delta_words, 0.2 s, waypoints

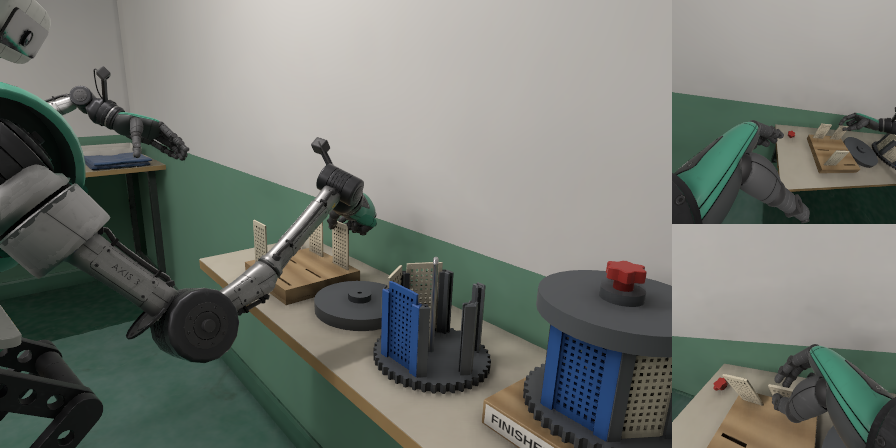R 5 286 993, -42 68 60, 82 0 57, 13, tips 15 32 124, 24 61 125, 7 61 125, -10 40 66, -21 39 59. L -413 151 1148, 52 64 -56, -71 -2 -70, 96, tips 15 12 123, 21 -106 124, 4 -106 125, -13 -107 122, -28 -104 102. Base. Camera 413, 0 28 96, 100 1 0

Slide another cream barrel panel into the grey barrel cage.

R down 5 near 1 close 6t500502500i500495500m500495500r500500500l501500499 L right 0t500500500i500500500m500500500r500500500l500500500 B500500500
